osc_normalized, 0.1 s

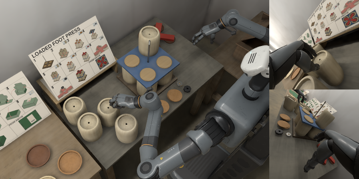R 468 -342 201, 11 13 -98, 60 78 17, 96, tips 17 -13 122, 29 107 123, 6 107 124, -13 40 66. L 535 318 178, 37 25 -89, -74 -50 -45, 29, tips 16 -24 124, 26 -70 125, 6 -69 125, -13 -40 67. Base. Camera 0 740 1399, 37 -38 -84, -72 -70 0

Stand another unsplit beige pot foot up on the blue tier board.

[0.000, 0.000, 0.000, 0.000, 0.000, 0.000, -1.00, 0.000, 0.000, 0.000, 0.000, 0.000, 0.000, 0.000, 0.000, 0.000, 0.000, 0.000, 0.000, 0.000, 0.000, -0.051, 0.000, 0.000, 0.000, 0.40, 0.000, 0.000, 0.000, 0.000, 0.000, 0.000, 0.000, 0.000, 0.000, 0.000, 0.000, 0.000, 0.000, 0.000, 0.000]
